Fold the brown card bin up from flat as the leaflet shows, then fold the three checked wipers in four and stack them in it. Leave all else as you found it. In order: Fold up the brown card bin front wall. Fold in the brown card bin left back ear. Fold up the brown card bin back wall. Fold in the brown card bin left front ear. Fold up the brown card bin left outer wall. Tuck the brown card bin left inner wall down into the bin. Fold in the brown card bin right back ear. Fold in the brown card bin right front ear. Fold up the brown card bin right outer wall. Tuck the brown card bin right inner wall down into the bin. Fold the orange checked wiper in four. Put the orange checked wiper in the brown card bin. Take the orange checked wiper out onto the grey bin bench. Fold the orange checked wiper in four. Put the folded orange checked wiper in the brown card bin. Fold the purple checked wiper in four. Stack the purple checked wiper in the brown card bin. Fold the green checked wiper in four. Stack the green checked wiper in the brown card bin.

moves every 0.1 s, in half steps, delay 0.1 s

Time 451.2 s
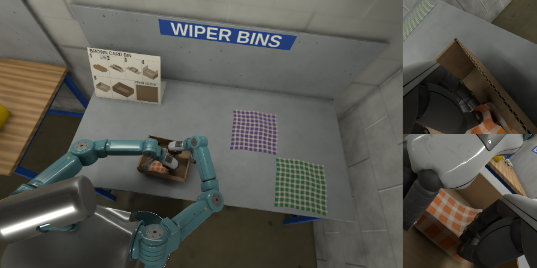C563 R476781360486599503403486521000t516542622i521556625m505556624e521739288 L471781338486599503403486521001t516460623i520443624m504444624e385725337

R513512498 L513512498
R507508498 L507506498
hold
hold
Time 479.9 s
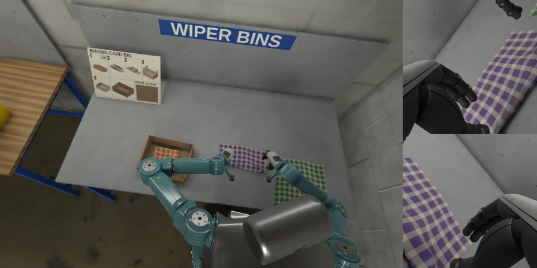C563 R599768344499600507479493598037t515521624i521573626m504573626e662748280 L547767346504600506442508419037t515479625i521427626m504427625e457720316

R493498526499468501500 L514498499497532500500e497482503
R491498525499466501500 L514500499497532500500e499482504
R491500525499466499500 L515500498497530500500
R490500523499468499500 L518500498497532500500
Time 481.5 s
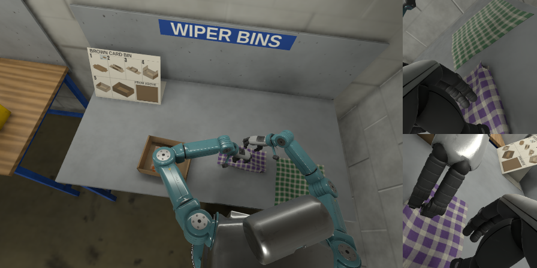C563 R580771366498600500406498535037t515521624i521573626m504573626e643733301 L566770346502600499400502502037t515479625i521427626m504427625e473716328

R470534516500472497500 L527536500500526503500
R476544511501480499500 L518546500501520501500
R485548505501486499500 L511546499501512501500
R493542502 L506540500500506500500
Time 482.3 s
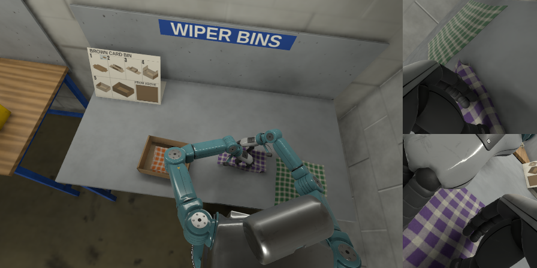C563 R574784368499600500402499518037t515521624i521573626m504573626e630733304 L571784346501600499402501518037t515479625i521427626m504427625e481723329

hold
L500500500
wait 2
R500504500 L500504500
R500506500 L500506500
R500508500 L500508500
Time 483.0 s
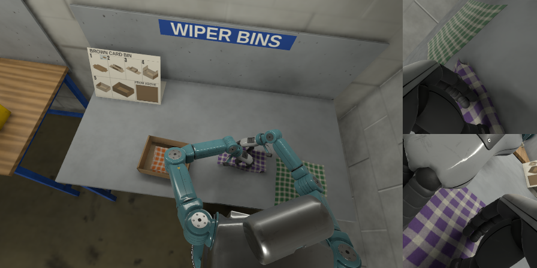C563 R574785368499600500402499518037t515521624i521573626m504573626e630733303 L571785346501600499402501518037t515479625i521427626m504427625e481723329

R500508500 L500508500
R500508500 L500508500
Lt501501500
R500510500 L500508500
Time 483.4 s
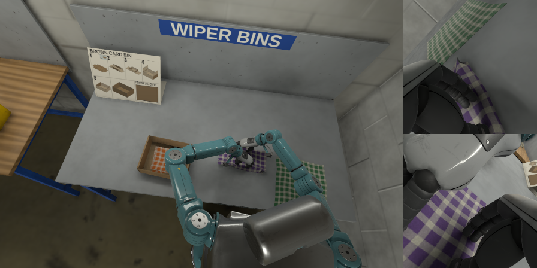C563 R574785368499600500402499518038t515520624i521573626m504573625e629733303 L571785346501600500402501518037t515479624i521427626m504427625e482724329

hold
R501508501t501500500
L497508500
Ri501500500m499500500 Lt501501500m499500500
Rt500501500
Li500499499
Ri500501500 Lt502501500
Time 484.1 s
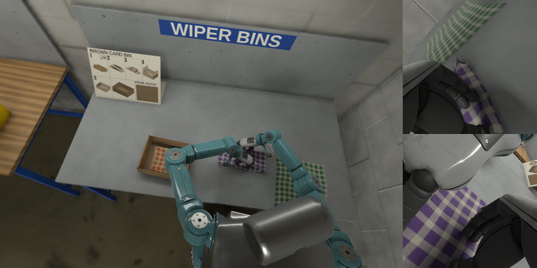C563 R574785369499600500402499518038t516520624i521573625m504573625e629733304 L571785346501600500402501518037t515479624i521427625m504427625e482724329

Rt500503500i500499500m500498500 Lt501499500i500501500m500502500
Rt500506499i499496499 Lt501494500i500505500
R501508499499500499500t500513498i499491499m501496499 Lt501486498i500510499m501504499
Rt501520495i499487497m501493498 Lt502479495i500514497m501506498
R500508500t502519495i500488497m500493498 Lt502481495i499512497m501507498
Rt501514496i500490497m500493499 Lt502486496i499509498m500507499
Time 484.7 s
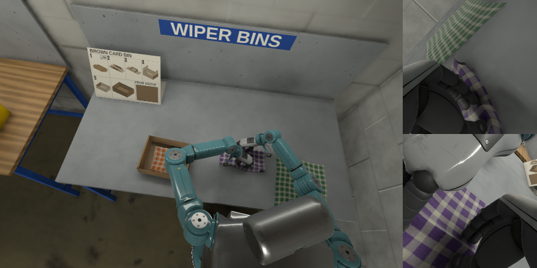C563 R574786368500600500402500518016t516534622i520563624m504567624e629733304 L571786346501600500402501518016t516466622i521437623m504432624e482724329

Ri500494499 L500506500
R503506500t500502500 Lt500497499m500503500
Rt499498502i500499501 L499508499t500500501i500502500
R503508500t499496502i500501501m500500501 Lt499502502i501501501m500501501
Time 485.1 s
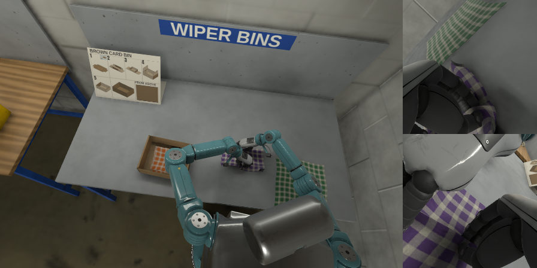C563 R574786368499600500402499518003t517542620i521557623m504562623e629733304 L571786346501600499402501518006t516460621i520441623m504438623e482724329

Rt499494502i500502501 Lt499504502i501499501m500500501
R503510500t499495502i500502501
Rt500495502i500503502 Lt500504501i500498501m500500501
Rt500496502i500504502m500501502 Lt500504501i500497501m500499501
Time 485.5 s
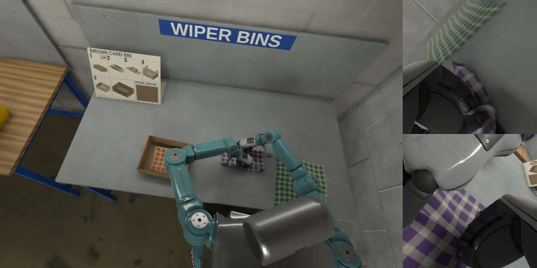C563 R574786368499600500402499518009t516536623i520557624m504561624e629733304 L571786346501600500402502518009t515464622i521441624m504438624e482724329

Rt499494502i501505502 Lt500506502i500495502m500497501
R503510500t500499501i501503501m500502501 Lt500501501i500497501m500499501
Rt500503499i500501500m500501500 L497510500t500497500i500501500m499500500
R503510500t500502500 Lt501496499m500501500
Rt500503499 Lt501494498i500503499m500502499
Rt500507498i500497499m500499500 L497508500t502488496i500507498m500504499
Rt501512496i500493498m500497499 Lt501488496i500507498m500505499
R503508500t501511496 L497508500t501488496i500507498
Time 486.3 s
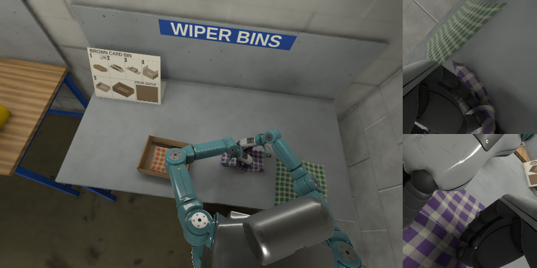C563 R574786368499600500402499518004t516540622i521557623m504561624e629733304 L571786346501600500402501518005t516460622i521442624m504439624e482724329

Rt501510496i500494498m500497499 Lt501488496i499509497m500504499
R503508500t501511496i500493498m500497500 Lt501487496
R503510500t501512496 Lt501487495i499510497m500504499
Ri499492498 Lt502486495m500505499
Rt501513495m500496499
R503510500i499491497 Li500510496
Rt501514495 L497510500t501485494i500511496m501505498
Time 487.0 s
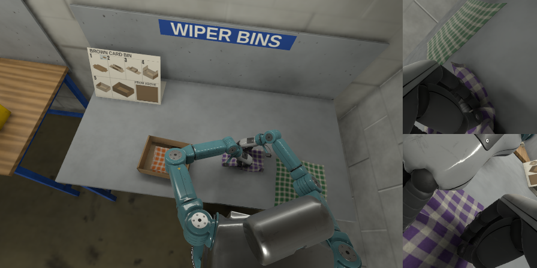C563 R574786368499600500402499518001t516541623i521556624m504558624e629733304 L571786346502600500402502518002t516459623i521443624m505442624e482724329

Ri500491497m500496499
Lt501485494
R503510500i500490496 Lm500505498
Rt501515494m500495498
R503510500
hold
R503508500 L497508500
R503502500 L497502500500500503500
R503492500500500497500 L497492500
R503478500e516484506 L500480500
R500468500t501515494e517478508 L500468500500500503500
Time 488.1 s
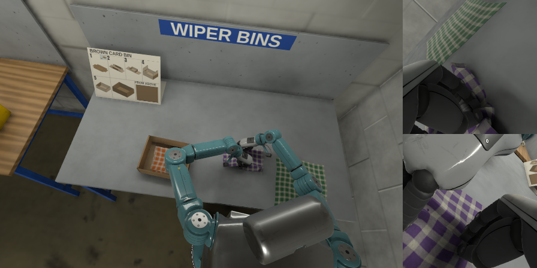C563 R574784368500600500402500518000t516542623i522556624m504558624e630732304 L571784346500600500402500518000t515458622i521444624m504443624e481723329

R500466500 L500464500
R500464500500498500500 L501464499m500503499
R500464500i499489496 L500464500
R501464499500500500500 L500466500
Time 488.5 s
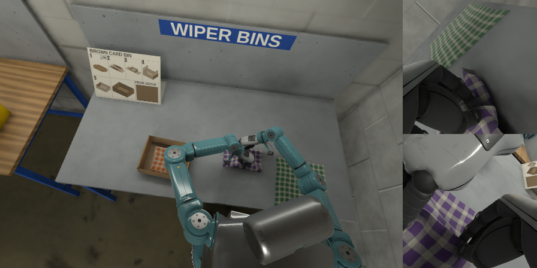C563 R574777368501600500402501518000t516542623i522556624m504558624e633728305 L571777346499600500402499518000t515457622i521444624m504444623e481719330

R503466500500502500500 L500466500500502500500t502486495m500503499
R503466500 L500466500
R501466501 L500464500i499510497
R500466500 L500464500t502486494i499511496m500504498
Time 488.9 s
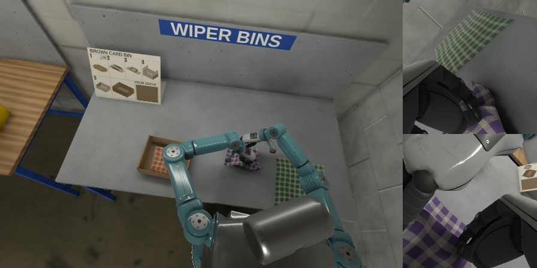C563 R575769368501600500402501519000t516541623i521556624m504558624e634725306 L571769346499600500402499519000t515457622i521444624m504444624e480716331

R500466500500502500500 L500466500i499512496
R501466499 L499466499500502500500t502485494
R500464500 L500466500m501504499
R500464500 L500466500e499478504
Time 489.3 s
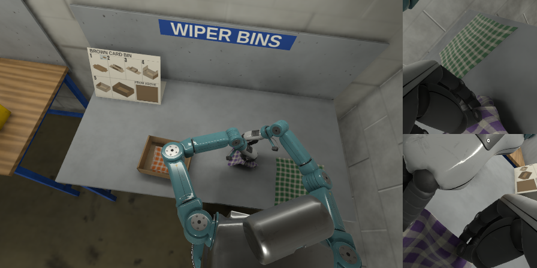C563 R575761368501600500402501520000t516541623i521556624m504558624e636722307 L571761346499600500402499520000t515457623i521444625m504444624e480713332

R500466500 L499464499m500505498e499476504
R500466500500502500500 L497466497499502501500i499512495m500505498
R500466497 L497466497t502484493
R498466496 L497466497500502500500
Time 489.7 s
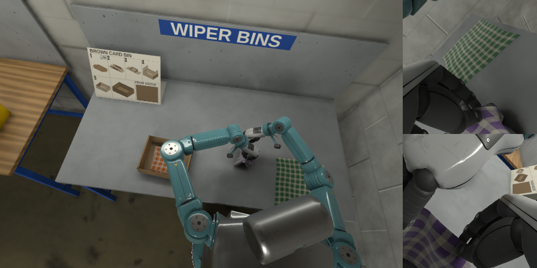C563 R575754368501600500402501520000t516541623i521556624m504558624e636719308 L570754345499600500402499521000t515457623i520444625m504445624e480708332

R498464496 L496464496
R498466496 L496466496
R498466496500502500500 L496466496
R497466497 L496466496
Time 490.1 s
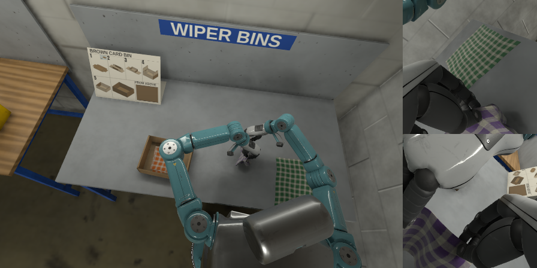C563 R574746367501600500402501521000t516541623i521556624m504558624e637716309 L569746345499600500402499521000t515457623i520444625m504445624e479705332

R496466496 L497466494
R494466495 L496466496
R494466495 L494466495
R494466495e500476503 L494466492e494478497
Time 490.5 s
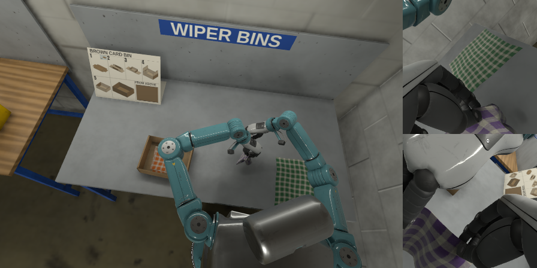C563 R574739366501600500402501522000t516541623i521556624m504558624e636712309 L568739344499600500402499521000t515457623i520444625m504445624e479702332

R493466493 L494466492
R494468492 L493468493
R494474495 L496474496
R494482497 L497482497
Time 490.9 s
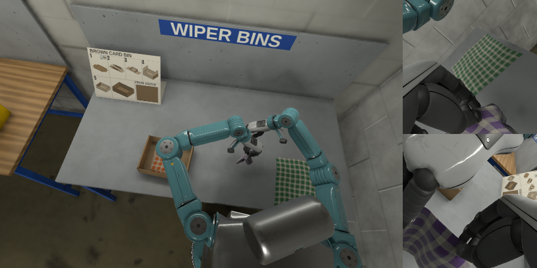C563 R572731365501600500402501521000t516541623i521556624m504558624e636708310 L567731342499600500402499521000t515457623i520444625m504445624e478698332

hold
hold
R500500500 L500500500
hold
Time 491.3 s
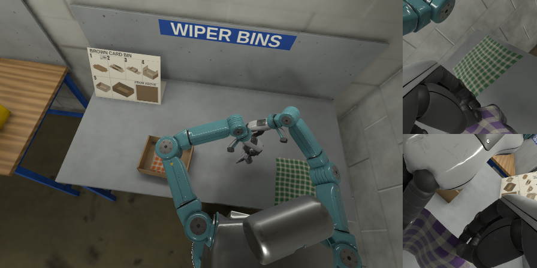C563 R572730364501600500402501521000t516541623i521556624m504558624e636708310 L567730342499600500402499521000t515457623i520444625m504445624e478697332

hold
hold
hold
hold
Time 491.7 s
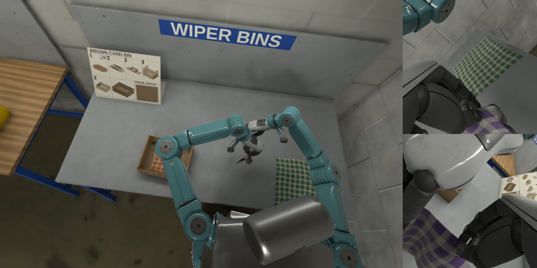C563 R572730364501600500402501521000t516541623i521556624m504558624e636707310 L567730342499600500402499521000t515457623i520444625m504445624e478697332

hold
hold
hold
hold
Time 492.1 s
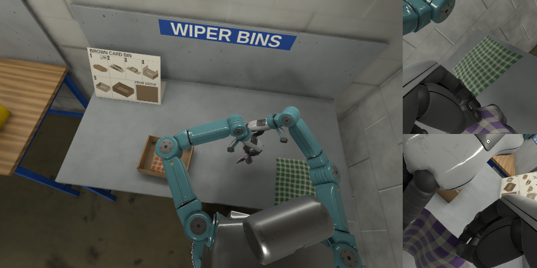C563 R572730364501600500402501521000t516541623i521556624m504558624e636707310 L567730342499600500402499521000t515457623i520444625m504445624e478697332

hold
hold
hold
hold
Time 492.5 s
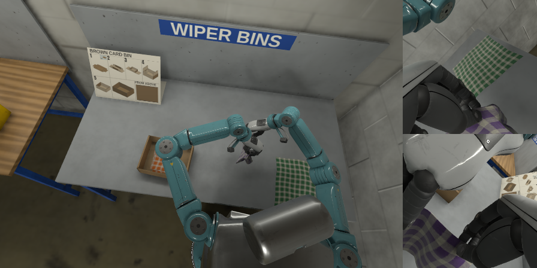C563 R572730364501600500402501521000t516541623i521556624m504558624e636708310 L567730342499600500402499521000t515457623i520444625m504445624e478697332

hold
hold
hold
hold
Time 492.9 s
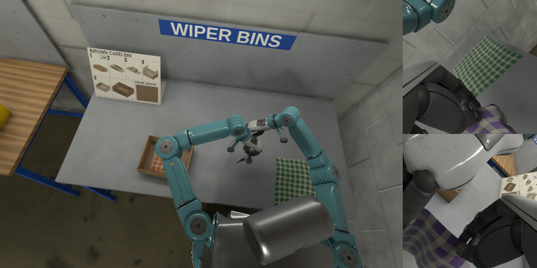C563 R572730364501600500402501521000t516541623i521556624m504558624e636708310 L567730342499600500402499521000t515457623i520444625m504445624e478697332

hold
hold
B500501500
B499505500
B498511500
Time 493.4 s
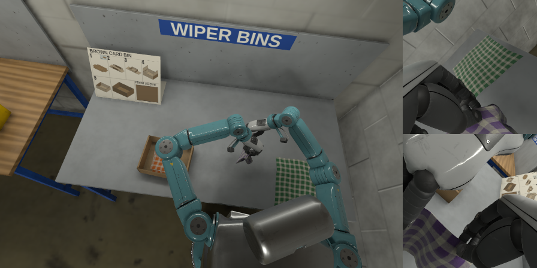C563 R571730364501600500402501521000t516541623i521556624m504558624e635708310 L567730342499600500402499521000t515457623i520444625m504445624e477697332

B497518500
B496525500
B495532500
B494538501
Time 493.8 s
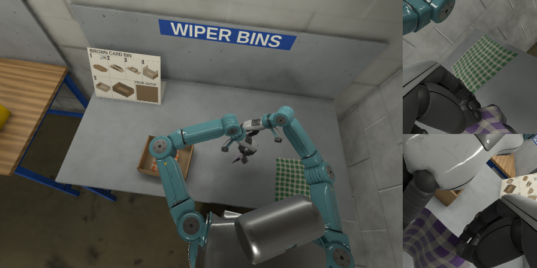C563 R562730365501600500402501521000t516541623i521556624m504558624e624708311 L558730342499600500402499521000t515457623i520444625m504445624e466697332

B492544501
B491550500
B491554500
B491558500
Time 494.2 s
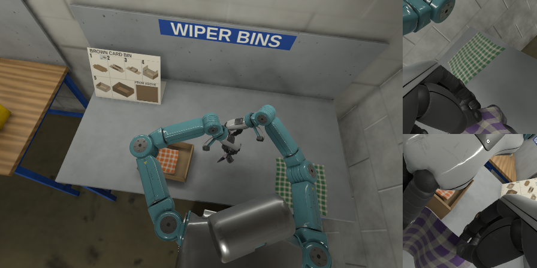C563 R541730366501600500402501521000t516541623i521556624m504558624e602708312 L536730343499600500402499521000t515457623i520444625m504445624e444697333

L500500500 B490562501
B489564501
B489566500
B489568500
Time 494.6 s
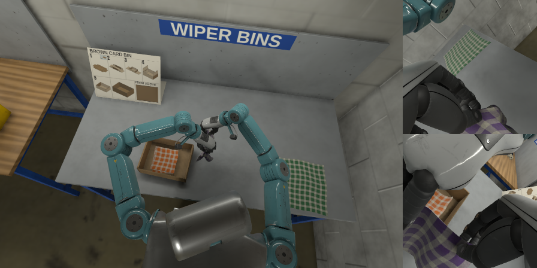C563 R512730367501600500402501521000t516541623i521556624m504558624e573708313 L507730345499600500402499521000t515457623i520444625m504445624e414697335

B489569501
B488569501
B488568500
B489566500
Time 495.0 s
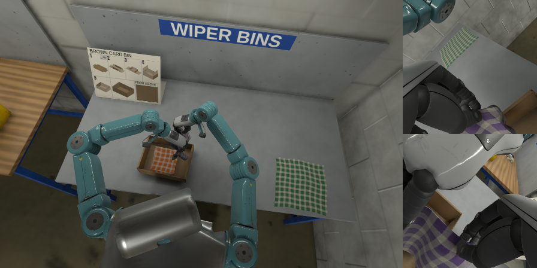C563 R480730369501600500402501521000t516541623i521556624m504558624e541708315 L476730346499600500402499521000t515457623i520444625m504445624e383697336

B490563501
B490560501
B491557500
B491553500
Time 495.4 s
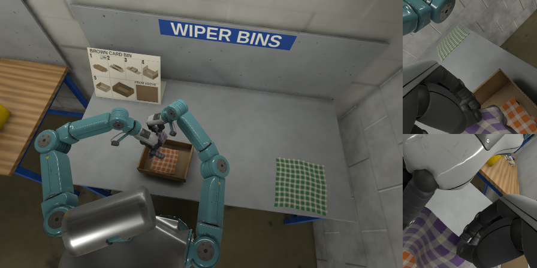C563 R452730370501600500402501521000t516541623i521556624m504558624e513708317 L447730348499600500402499521000t515457623i520444625m504445624e355697337

B492548500
B493542500
B494536501
B495529501
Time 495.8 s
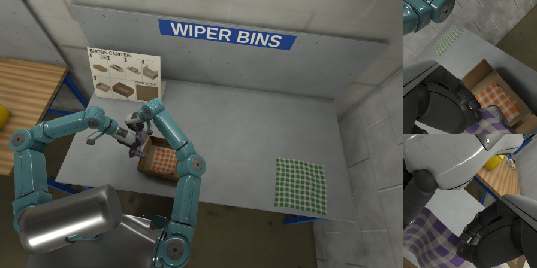C563 R431730371501600500402501521000t516541623i521556624m504558624e494707317 L426730349499600500402499521000t515457623i520444625m504445624e335697338

B496523500
B497516500
B499509500
hold
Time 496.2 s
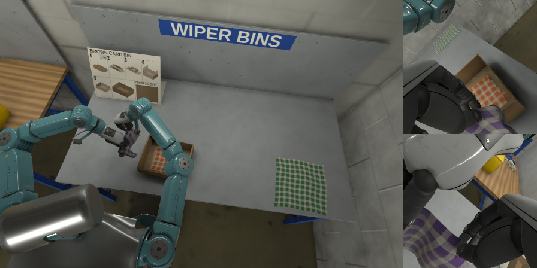C563 R421730372501600500402501521000t516541623i521556624m504558624e486707318 L417730349499600500402499520000t515457623i520444625m504445624e327697338

hold
hold
hold
hold
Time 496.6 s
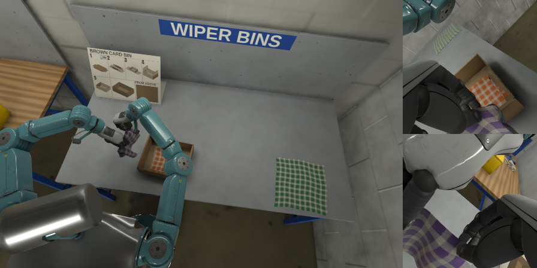C563 R421730372501600500402501521000t516541623i521556624m504558624e486707318 L417730349499600500402499520000t515457623i520444625m504445624e328697338

hold
hold
hold
hold
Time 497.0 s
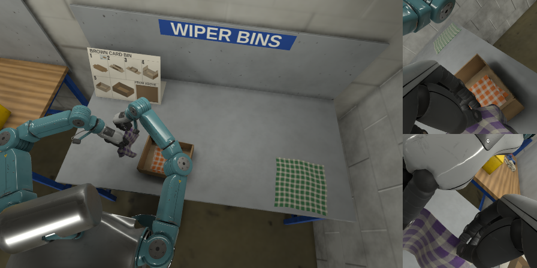C563 R421730372501600500402501521000t516541623i521556624m504558624e486708318 L417730349499600500402499520000t515457623i520444625m504445624e327697338

hold
hold
hold
hold
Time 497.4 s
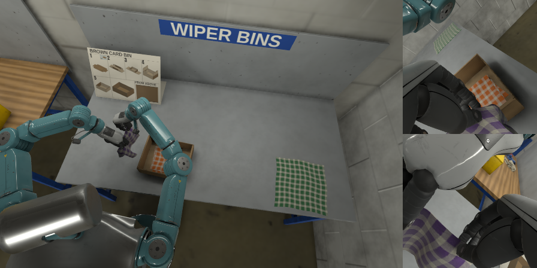C563 R421730372501600500402501521000t516541623i521556624m504558624e486708318 L417730349499600500402499520000t515457623i520444625m504445624e327697338

hold
hold
hold
hold
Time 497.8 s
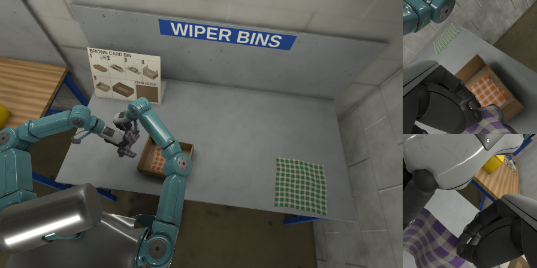C563 R421730372501600500402501521000t516541623i521556624m504558624e486708318 L417730349499600500402499520000t515457623i520444625m504445624e327697338

hold
hold
hold
hold
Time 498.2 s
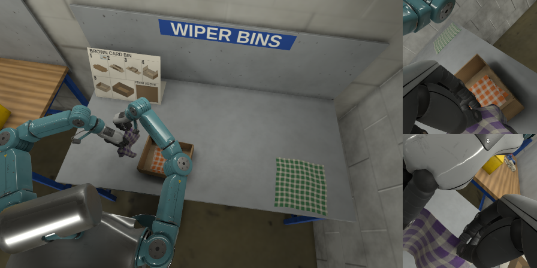C563 R421730372501600500402501521000t516541623i521556624m504558624e486708318 L417730349499600500402499520000t515457623i520444625m504445624e327697338

hold
hold
hold
hold
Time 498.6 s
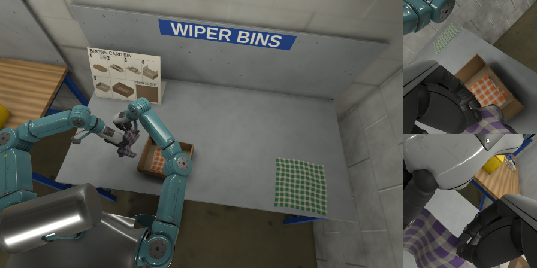C563 R421730372501600500402501521000t516541623i521556624m504558624e486708318 L417730349499600500402499520000t515457623i520444625m504445624e327697338

R500508500 L500508500
R501518501 L500518500
R503526503 L501526501
R504532501 L503532503501502499500
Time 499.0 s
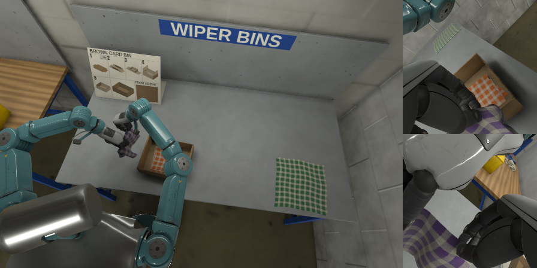C563 R421732372501600500402501521000t516541623i521556624m504558624e486709318 L417732349499600500402499520000t515457623i520444625m504445624e327699338

R504532501499502501500 L504532501
R507528501 L506528500
R511524499 L508524500
R517520499 L514520499
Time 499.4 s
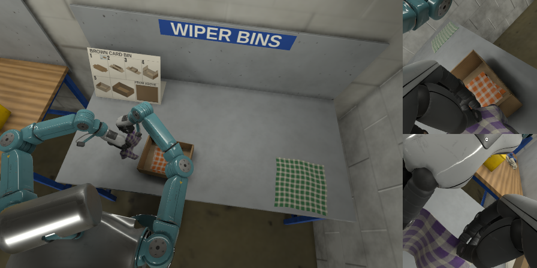C563 R423739372500600500402500521000t516541623i521556624m504558624e488714317 L418739350499600500402499521000t515457623i520444625m504445624e328703339

R523516499 L523518499499500499500
R530514497 L530516497
R531514496 L531514496
R532514494 L532512494
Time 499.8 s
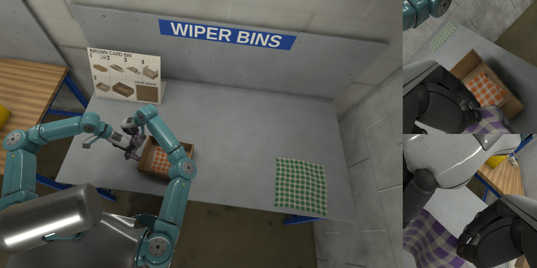C563 R428742372500600500402500521000t516541623i521556624m504558624e493717315 L423743349500600500402500521000t515457623i520444625m504445624e332704340

R531510493501500501500 L531512493501500501500
R532510494500500503500 L531510493
R531510493500500503500 L531508493500500503500e530492508
R529508494 L531508493500500503500
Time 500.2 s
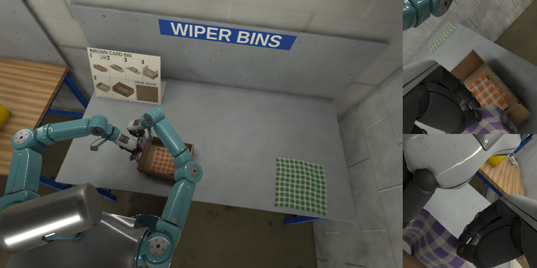C563 R435745370499600500402499522000t516541623i521556624m504558624e499720312 L430745348499600500402499521000t515457623i520444625m504445624e339704342

R531508496500500503500 L531508493
R531510493 L529510494501500501500
R531510493500500503500 L529510494500500503500
R529512494 L529510494500500503500
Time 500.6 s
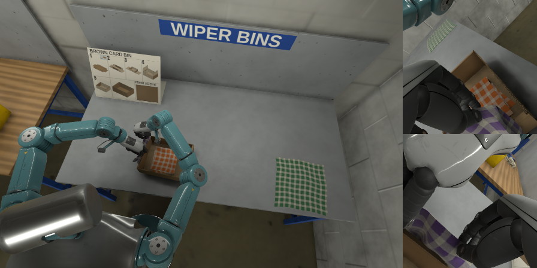C563 R441747369497600501402497521000t516541623i521556624m504558624e504722309 L436747346497600501402497522000t515457623i520444625m504445624e345704343

R528514493 L528514493
R529514494501500501500 L528516493501500501500
R527514494500500503500 L528516493
R527516494500500503500 L528514493500500503500
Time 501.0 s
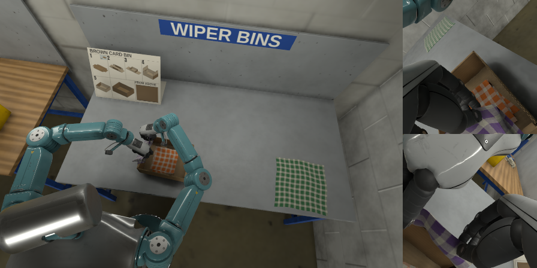C563 R448750367495600501402495521000t516541623i521556624m504558624e508725306 L442750345495600501402495522000t515457623i520444625m504445624e352706344

R527518494 L527516494
R528520496500500503500 L527518494501500501500
R527518494e520506483 L527520494501500501500
R525520493 L524520495501500501500
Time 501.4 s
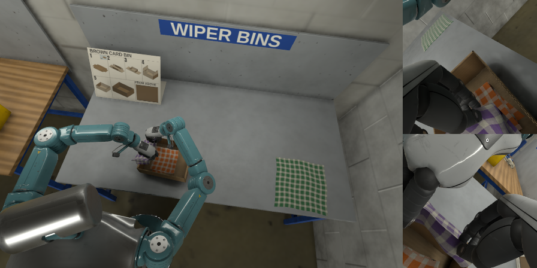C563 R453754366493600501403493521000t516541623i521556624m504558624e512727303 L448754344494600501403494522000t515457623i520444625m504445624e358707344

R522522493501500501500 L522520493500500503500
R521522495 L521522495500500503500
R521522498500500503500 L520524496
R521526498500500503500 L520524496501500501500
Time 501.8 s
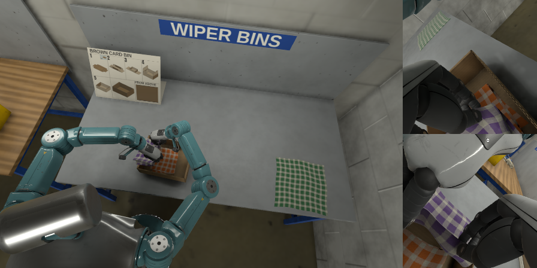C563 R458758365492600502403492521000t516541623i521556624m504558624e515730299 L453758342492600502403492522000t515457623i520444625m504445624e364709343

R520526496500500503500 L520524496e524502497
R521526495500500503500 L521526495500500503500
R522524496 L521524495
R521524495501500501500 L521524495500500503500
